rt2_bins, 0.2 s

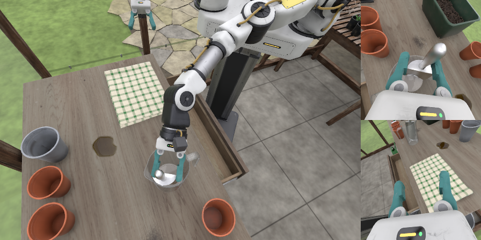R 224 -399 1113, 79 41 -46, 48 -88 4, 72. L 694 -90 1056, 80 17 -58, 21 -98 -1, 46. Camera 801 -39 1511, -50 -15 -85, -36 93 5

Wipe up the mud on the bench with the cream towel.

0 130 125 124 128 132 119 0 120 126 138 128 128 128 92
